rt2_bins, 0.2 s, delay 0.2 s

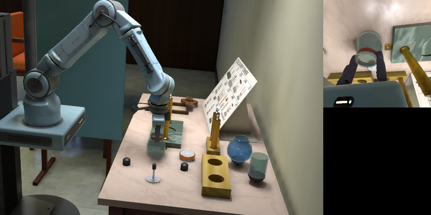R 555 -138 77, 1 0 -100, -13 99 0, 44. Camera 671 -1547 702, -7 94 -35, 99 10 7

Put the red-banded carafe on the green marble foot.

0 123 131 140 128 128 128 131
